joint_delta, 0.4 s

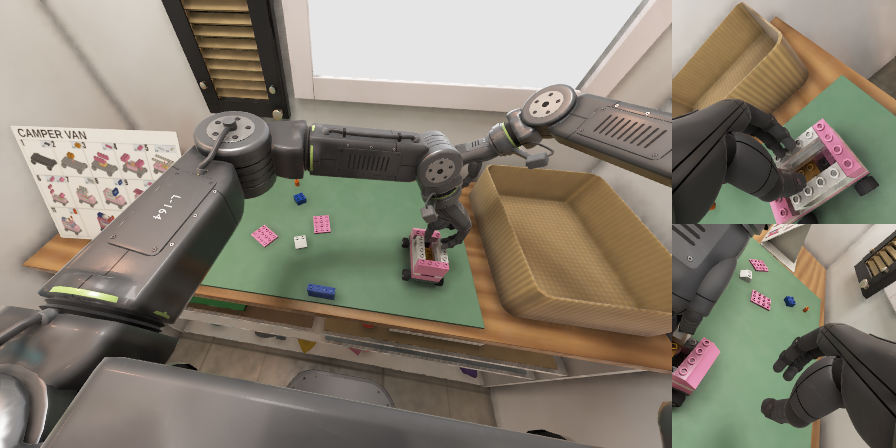R joints 106 47 -110 79 134 -62 -61, 568 -199 184, 0 0 -100, 16 99 0, 27, tips 13 20 104, 20 60 105, 5 59 105, -8 34 56, -18 33 51. L joints 94 1 -96 83 100 -57 -10, 434 -167 138, -2 15 -99, 1 99 15, 25, tips 13 -21 105, 20 -58 106, 5 -58 106, -9 -34 55, -18 -33 50. Torso joints 677. Base. Head 8 51. Camera 130 8 541, 62 9 -78, 15 -99 0

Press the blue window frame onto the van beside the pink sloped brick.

R500497505521498491487501t500500500i500500500m500500500r500500500l500500500 L526677467670458550625499t499501500i500500500m500500500l500500500 T497 B500500500 E499500
